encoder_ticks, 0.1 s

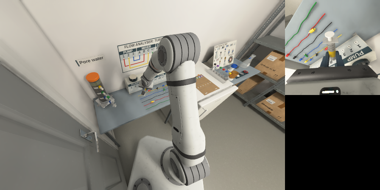R joints -30 34 114 -30 10 56, 565 273 163, 39 12 -91, -7 99 10, 20. Torso joints 578. Camera -3 167 802, 60 14 -79, 23 -97 0
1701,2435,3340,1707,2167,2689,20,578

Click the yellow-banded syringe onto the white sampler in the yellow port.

1646,2407,3329,1892,2185,2427,0,578
